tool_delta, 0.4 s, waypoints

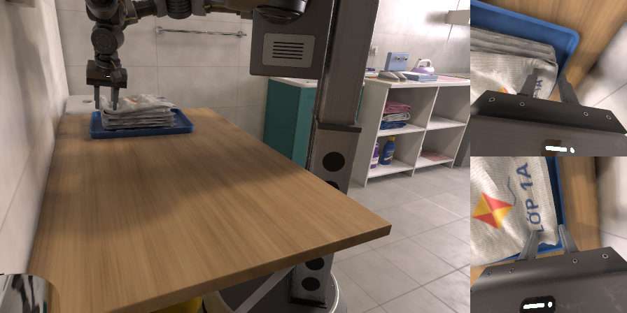R -452 228 1075, 0 96 -29, -91 -12 -39, 40. L -397 226 946, -21 96 19, -91 -12 -39, 40. Base. Camera 318, 2 37 93, 100 -5 0

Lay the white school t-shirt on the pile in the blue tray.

R500515497488500497500 L499515497488500503500 B500500500
